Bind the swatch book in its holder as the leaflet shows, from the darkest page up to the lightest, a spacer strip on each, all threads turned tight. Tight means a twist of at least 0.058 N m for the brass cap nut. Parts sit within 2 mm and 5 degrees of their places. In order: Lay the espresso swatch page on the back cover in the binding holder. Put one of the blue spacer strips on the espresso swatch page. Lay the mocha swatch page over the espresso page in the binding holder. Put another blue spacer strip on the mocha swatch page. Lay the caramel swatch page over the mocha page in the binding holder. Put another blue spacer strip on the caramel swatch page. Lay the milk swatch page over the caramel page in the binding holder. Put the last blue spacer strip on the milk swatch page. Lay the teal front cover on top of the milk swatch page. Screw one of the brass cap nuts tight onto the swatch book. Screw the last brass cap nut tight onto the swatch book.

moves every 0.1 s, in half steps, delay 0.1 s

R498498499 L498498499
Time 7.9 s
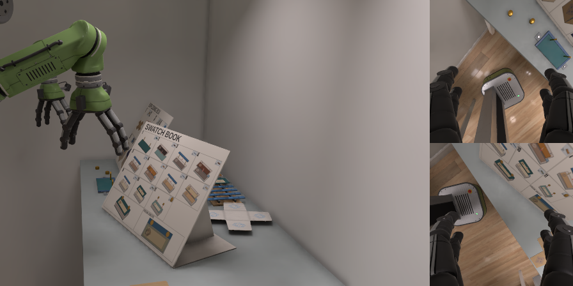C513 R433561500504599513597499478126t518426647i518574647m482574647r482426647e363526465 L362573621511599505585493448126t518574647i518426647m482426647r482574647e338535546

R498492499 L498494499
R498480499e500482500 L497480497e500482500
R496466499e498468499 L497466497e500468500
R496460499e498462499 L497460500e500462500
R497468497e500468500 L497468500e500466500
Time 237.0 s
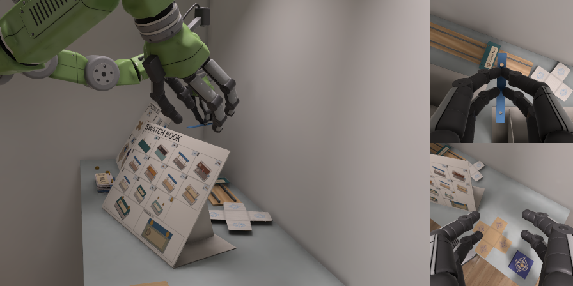C513 R500523413537579549580500440063t518460647i518540647m482540647r482460647e413506410 L499555597526594520562499422000t518506646i518493646m482491647r482510647e421519543

L407442513503466500500e457492484
L400454515503466500500e456502482
Re501500501 L394470515503466500500e456514482
L391486515500466500500i500503499e456522480
Re503502500 L390506513500464500500e456526477
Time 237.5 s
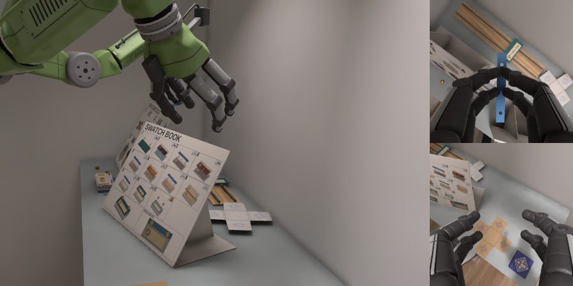C513 R500523413537579549580500440063t518460647i518540647m482540647r482460647e413506410 L474540601521593530583499444000t518506646i518493646m482491647r482510647e409518538

L391522512500464503500e453524471
Re501498499 L396538510500466503500i500503498e456524468
L401552510499466501500e455520463
L407564507497464503500e460518461
Re500500500 L414570506497464503500e468524464
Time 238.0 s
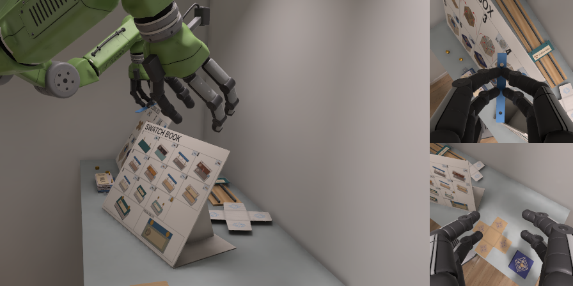C513 R500523413537579549580500440063t518460647i518540647m482540647r482460647e413506410 L446547604511593535596499473000t518506646i518493646m482491647r482510647e397525529

L421578504497466503500
L427582504496466501500
L432588504496466501500
L439590503497466500500
L446596501496466499500
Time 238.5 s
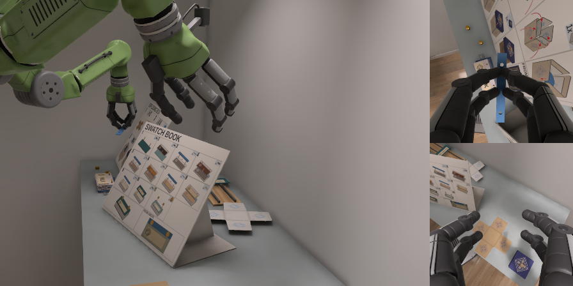C513 R500524413537579549580500440063t518460647i518540647m482540647r482460647e413506410 L425568605499595532600500505000t518506646i518492646m482491647r482510647e390531521

L452598501494466500500
L458600501494472500500
L465598499494478497500
L479586499496488499500
L487566499499496499500
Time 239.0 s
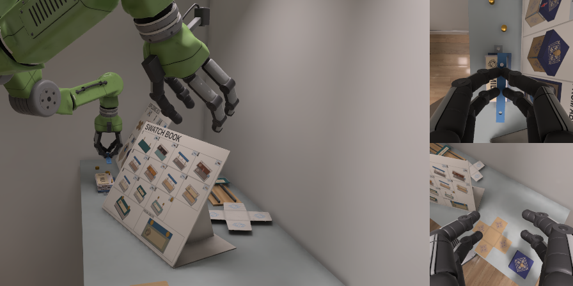C513 R500524413537579549580500440063t518460647i518540647m482540647r482460647e413506410 L413595605491596525595500532000t518506646i518492646m482491647r482510647e389536518

L494536500
hold
Li500504499
L499498499
hold
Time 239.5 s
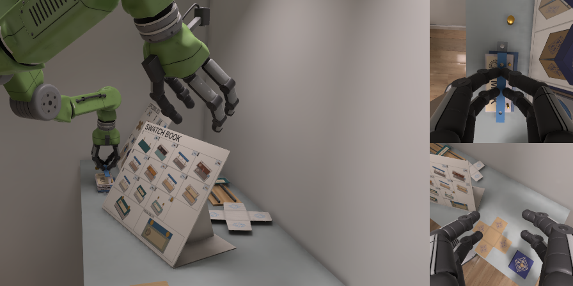C513 R500523413537579549580500440063t518460647i518540647m482540647r482460647e413506410 L412605605491597525594500534000t518506646i518492646m482491647r482510647e389538518

hold
hold
L513506507497500500500
L526514511
L520516508
L506516503
